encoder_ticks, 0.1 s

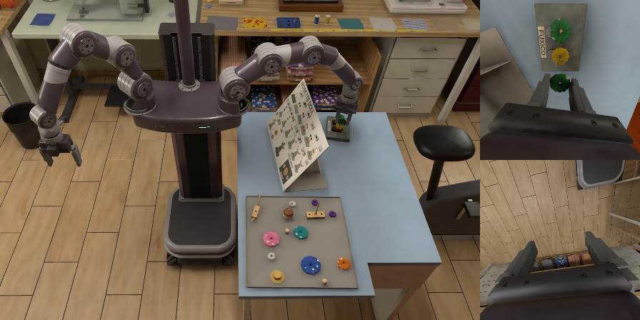R joints 43 14 23 104 0 38 -43, 321 -431 249, 0 0 -100, 0 100 0, 94. L joints 102 53 20 63 1 45 -124, -43 681 119, 2 0 -100, 35 94 0, 38. Torso joints 802. Base. Camera 1305 184 1374, -66 2 -75, 1 100 1
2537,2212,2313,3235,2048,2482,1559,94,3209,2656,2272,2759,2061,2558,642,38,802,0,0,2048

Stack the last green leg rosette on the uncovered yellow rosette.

2536,2212,2313,3235,2048,2482,1560,94,3225,2676,2262,2738,2056,2566,633,29,802,0,0,2048
